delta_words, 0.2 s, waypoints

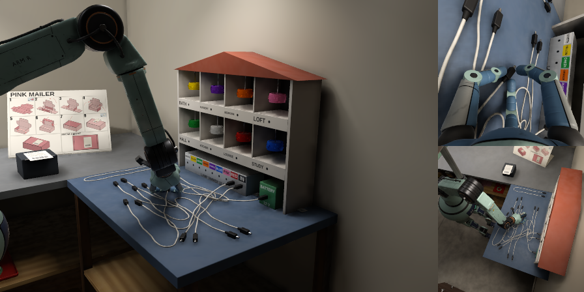R -162 435 1185, -4 64 77, 85 -39 36, 20, tips 0 -17 145, 17 9 146, -16 10 146. Base. Camera 454, 0 24 97, 100 -1 0

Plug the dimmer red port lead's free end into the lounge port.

R right 1 down 3 tipaway 0 close 3t500502502i496498501m503497501 B500500500
